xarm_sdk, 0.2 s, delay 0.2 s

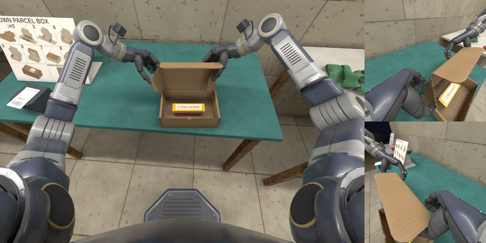R 578 -104 969, -41 45 -80, 82 56 -11, 49, tips 13 13 124, 21 77 125, 4 77 125, -12 77 122, -28 79 109. L 567 110 968, -34 -50 -79, -89 45 10, 48, tips 13 -13 124, 20 -76 125, 4 -77 125, -13 -77 122, -28 -79 109. Base. Head 0 58. Camera 104 1 1367, 53 0 -85, 0 -100 0
right.set_servo_cartesian([578.3, -104.4, 968.6, -172.3, -36.5, 119.3])
right.set_gripper_position(431)
right.move_thumb(13.3, 13.2, 124.3)
right.move_index(21.3, 76.8, 125.5)
right.move_middle(4.0, 77.0, 125.3)
right.move_ring(-12.4, 77.3, 121.7)
right.move_little(-27.8, 79.0, 109.1)
left.set_servo_cartesian([567.4, 110.3, 967.6, 172.6, -36.7, -112.2])
left.set_gripper_position(429)
left.move_thumb(13.3, -12.9, 124.1)
left.move_index(20.2, -75.8, 124.8)
left.move_middle(4.0, -76.8, 125.4)
left.move_ring(-12.6, -77.1, 121.8)
left.move_little(-27.9, -79.1, 108.9)
base.move(0.0, 0.0, 0.0)
head.move(0.0, 57.9)

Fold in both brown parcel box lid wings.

right.set_servo_cartesian([545.1, -104.1, 949.3, -190.3, -31.5, 129.5])
right.set_gripper_position(272)
right.move_thumb(17.4, 19.8, 124.3)
right.move_index(21.3, 76.2, 125.4)
right.move_middle(4.0, 77.9, 125.3)
right.move_ring(-12.5, 77.4, 121.7)
left.set_servo_cartesian([533.7, 104.8, 949.3, 190.7, -31.9, -123.3])
left.set_gripper_position(287)
left.move_thumb(15.3, -24.7, 123.2)
left.move_index(21.1, -72.5, 124.9)
left.move_middle(4.0, -74.2, 124.8)
left.move_ring(-12.6, -71.1, 121.8)
left.move_little(-27.9, -73.1, 108.9)
head.move(-0.1, 57.9)
